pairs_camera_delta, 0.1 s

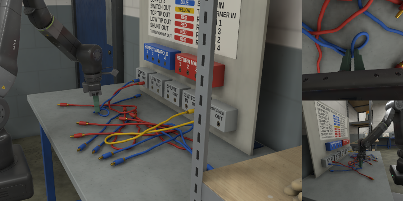R -218 33 1402, 6 94 34, 20 32 -93, 6. Base. Camera 498, 1 -95 -31

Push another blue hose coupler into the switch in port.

position x=-1 y=-2 z=+3 rotation rx=-0.8 ry=+13.2 rz=+4.7 grip=-2 | base forward=+0 left=+0 turn_left=+0.0
